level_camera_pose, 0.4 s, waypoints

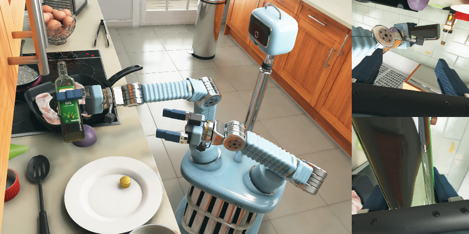R -295 614 796, -94 0 -34, 11 -95 -31, 66. L 23 634 765, -99 0 17, -17 0 -99, 94. Camera 1670, 6 62 78, 100 -10 0
R426654449406500466511405469066 L506658441401500517483500401094

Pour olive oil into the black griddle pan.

R430648448411495456529418451056
